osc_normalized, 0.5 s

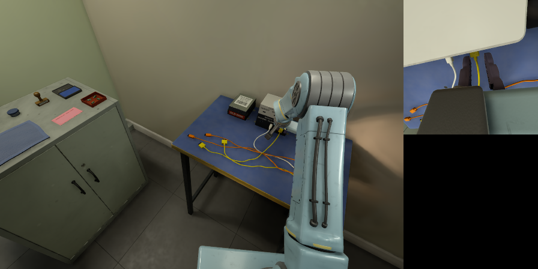R 697 -119 61, 39 -21 -90, -49 -87 -1, 23. Base. Camera 21 191 679, 70 6 -71, 9 -100 0

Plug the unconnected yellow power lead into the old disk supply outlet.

[-0.332, -0.076, 0.110, -0.013, 0.005, -0.693, 0.24, 0.000, 0.000, 0.000]
